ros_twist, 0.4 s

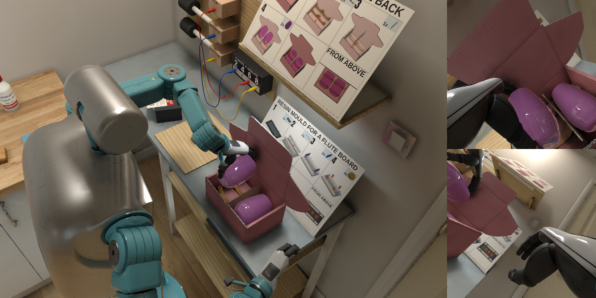R 466 -299 135, 72 27 -64, 61 22 77, 32, tips 15 23 124, 21 70 125, 4 70 125. L 465 28 184, 0 0 -100, -99 -15 0, 96, tips 15 19 119, 21 -114 119, 4 -107 125. Base. Camera 43 -693 1204, 31 59 -74, 90 -44 2

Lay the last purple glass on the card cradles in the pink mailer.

right_twist: {linear: {x: 0.000, y: 0.000, z: 0.000}, angular: {x: 0.00, y: 0.00, z: 0.00}}
right_gripper: {position: 0.032}
right_thumb: {thumb_x: 0.000, thumb_y: 0.000, thumb_z: 0.000}
right_index: {index_x: 0.000, index_y: 0.000, index_z: 0.000}
right_middle: {middle_x: 0.000, middle_y: 0.000, middle_z: 0.000}
left_twist: {linear: {x: -0.003, y: 0.005, z: -0.079}, angular: {x: 0.01, y: -0.01, z: -0.14}}
left_gripper: {position: 0.096}
left_thumb: {thumb_x: 0.000, thumb_y: 0.000, thumb_z: 0.000}
left_index: {index_x: 0.000, index_y: 0.000, index_z: 0.000}
left_middle: {middle_x: 0.000, middle_y: 0.000, middle_z: 0.000}
cmd_vel: {linear: {x: 0.000, y: 0.000}, angular: {z: 0.000}}
